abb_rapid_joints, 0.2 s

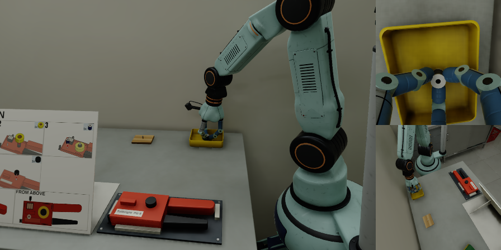R joints 38 -2 129 13 34 77, 290 -222 24, 15 -10 -98, -56 -83 0, 12, tips 0 -15 145, 12 7 145, -11 7 144. Torso joints 143. Camera 237 656 508, 13 -89 -44, -99 -13 -3
MoveAbsJ [37.6,-2.2,129.3,13.2,33.9,77.3], vmax, fine, tool0;
g_MoveTo 12.1;
Set_thumb [0.0,-14.7,145.1];
Set_index [12.4,7.4,144.9];
Set_middle [-11.0,6.9,144.4];
Set_torso [142.8];

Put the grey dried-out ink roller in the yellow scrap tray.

MoveAbsJ [37.5,-2.1,129.3,13.2,33.8,77.4], vmax, fine, tool0;
g_MoveTo 12.9;
Set_thumb [0.0,-16.7,145.1];
Set_index [13.9,8.5,145.0];
Set_middle [-13.0,7.4,144.4];
